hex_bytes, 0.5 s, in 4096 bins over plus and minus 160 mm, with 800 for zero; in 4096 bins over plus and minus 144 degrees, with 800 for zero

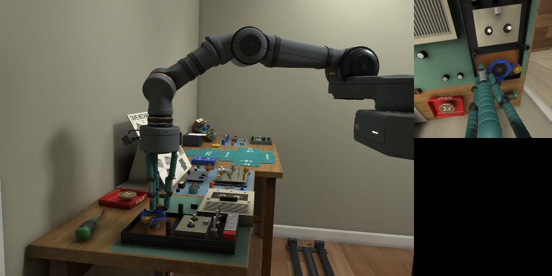R -117 285 854, -1 100 0, 45 0 -90, 28. Base. Camera 350, 0 13 99, 100 -3 0

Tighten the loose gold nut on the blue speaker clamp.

7FB8038008007FD491C7E800800800
